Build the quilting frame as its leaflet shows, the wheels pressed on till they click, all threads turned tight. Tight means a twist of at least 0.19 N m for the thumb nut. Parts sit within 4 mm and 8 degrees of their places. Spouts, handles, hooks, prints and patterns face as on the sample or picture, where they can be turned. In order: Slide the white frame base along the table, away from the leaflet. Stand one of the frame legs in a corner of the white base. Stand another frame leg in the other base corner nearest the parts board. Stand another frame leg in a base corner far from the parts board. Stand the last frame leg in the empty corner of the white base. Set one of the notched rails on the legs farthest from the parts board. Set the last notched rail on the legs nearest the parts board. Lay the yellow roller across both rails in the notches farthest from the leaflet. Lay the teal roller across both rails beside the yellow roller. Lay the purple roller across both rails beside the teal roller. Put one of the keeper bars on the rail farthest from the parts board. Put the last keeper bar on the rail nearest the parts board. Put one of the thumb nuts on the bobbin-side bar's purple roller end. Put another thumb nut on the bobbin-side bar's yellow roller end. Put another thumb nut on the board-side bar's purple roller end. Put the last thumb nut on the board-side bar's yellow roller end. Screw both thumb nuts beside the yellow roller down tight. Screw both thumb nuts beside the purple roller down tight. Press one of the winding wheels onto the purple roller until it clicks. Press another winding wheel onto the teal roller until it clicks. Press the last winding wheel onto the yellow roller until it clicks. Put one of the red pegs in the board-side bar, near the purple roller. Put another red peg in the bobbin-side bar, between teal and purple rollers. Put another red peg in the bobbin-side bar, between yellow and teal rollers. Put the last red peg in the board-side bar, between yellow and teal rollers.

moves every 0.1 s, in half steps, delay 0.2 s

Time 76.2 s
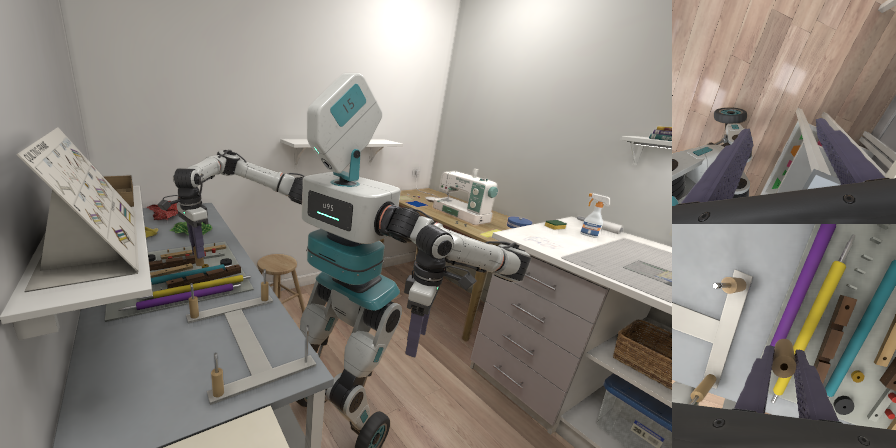C520 R396632513505600504429501570025e400565586 L565633423500600500456500410081e627591457

B471498573
B472498572
B474498567
B476498559
B480499549
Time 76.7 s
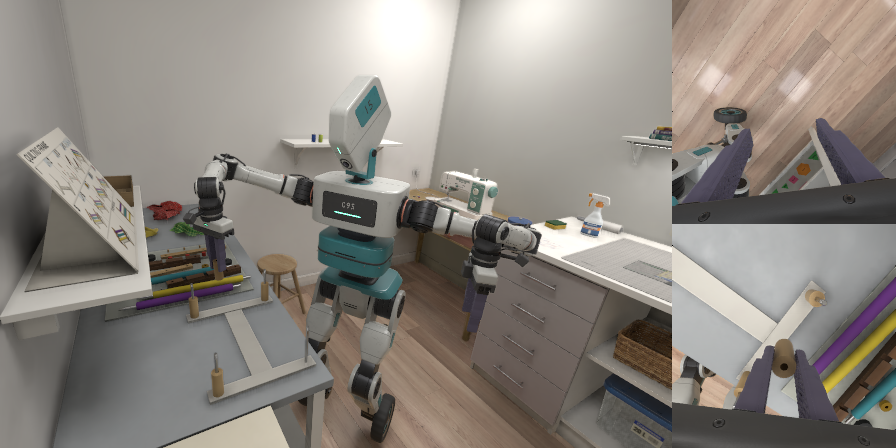C520 R421632492504600505413501549025e405565562 L607633451500600500482500402081e658591500

B485500538
R497502501 L499500497 B490500525
B496500512
R496500502 L497500498
R498500499
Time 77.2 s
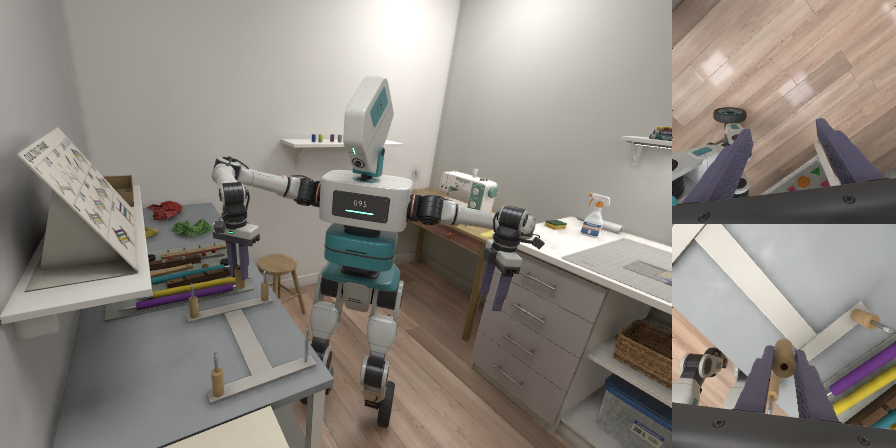C520 R439632483503600506406500533025e410565549 L630633474500600500499500400081e671591531

hold
hold
hold
hold
R524494485497502501500
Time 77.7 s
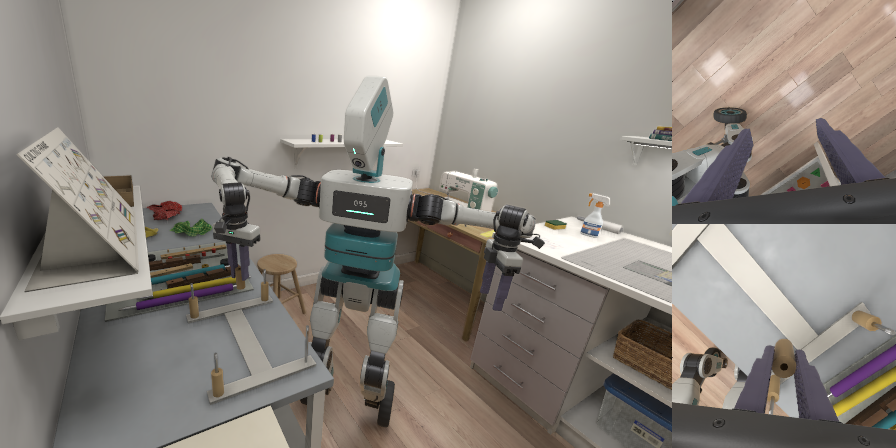C520 R439632483503600506405501533025e410565549 L630633474500600500500500400081e671591531

R553490471497504501500
R577486458496506502500
R588484448494510501500
R593486444494510501500
R594488443494510501500e561478435
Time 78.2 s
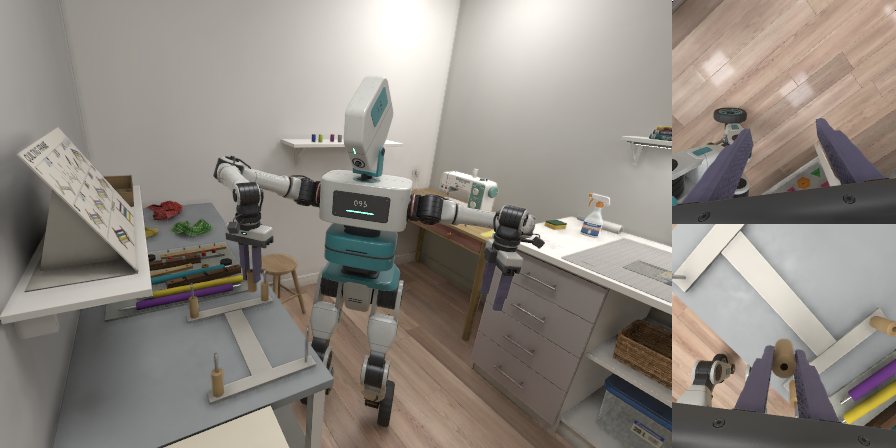C520 R451629475502600503407500536025e415563542 L630633474500600500500500400081e671591531

R594490440494512501500e570478436
R591494441497512501500
R585500442497512501500
R579504444497510501500
R560510454499508502500
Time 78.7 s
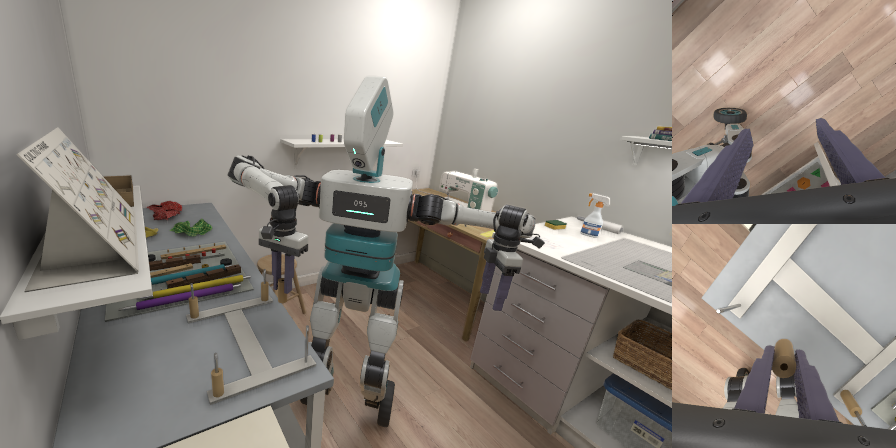C520 R477627459500600501411500546025e433558524 L630633474500600500500500400081e671591531

R541512465500506500500
R520508482
R506502494
hold
hold
